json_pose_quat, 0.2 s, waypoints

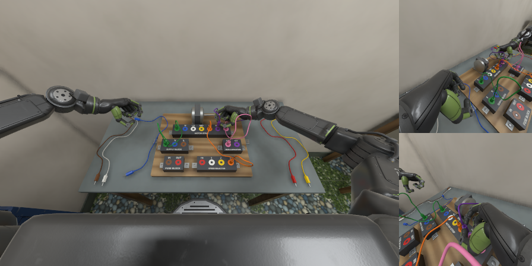R 477 -84 85, -40 70 -59, 87 50 0, 1, tips 18 35 107, 22 57 108, 7 46 62, -10 44 55, -22 42 50. L 440 251 154, -25 -53 -81, -91 42 0, 12, tips 17 -28 107, 17 -66 108, 6 -44 74, -10 -40 66, -22 -39 60. Base. Head 0 56. Camera 94 1 583, 56 0 -83, 0 -100 0
{"right": {"position": [0.477, -0.084, 0.085], "rotation": [0.392, -0.448, -0.771, -0.228], "gripper": 0.001, "thumb": [0.018, 0.035, 0.107], "index": [0.022, 0.057, 0.108], "middle": [0.007, 0.046, 0.062], "ring": [-0.010, 0.044, 0.055], "little": [-0.022, 0.042, 0.050]}, "left": {"position": [0.440, 0.251, 0.154], "rotation": [0.261, 0.512, -0.802, 0.167], "gripper": 0.012, "thumb": [0.017, -0.028, 0.107], "index": [0.017, -0.066, 0.108], "middle": [0.006, -0.044, 0.074], "ring": [-0.010, -0.040, 0.066], "little": [-0.022, -0.039, 0.060]}, "base": [0.000, 0.000, 0.000], "head": [0.002, 0.979]}

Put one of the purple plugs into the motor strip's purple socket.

{"right": {"position": [0.477, -0.084, 0.079], "rotation": [0.386, -0.451, -0.773, -0.222], "gripper": 0.000, "thumb": [0.020, 0.049, 0.099], "index": [0.021, 0.044, 0.101], "middle": [0.007, 0.045, 0.061], "little": [-0.022, 0.043, 0.049]}, "left": {"index": [0.018, -0.066, 0.107], "middle": [0.006, -0.044, 0.075], "ring": [-0.010, -0.040, 0.065], "little": [-0.021, -0.039, 0.059]}, "head": [0.002, 0.976]}
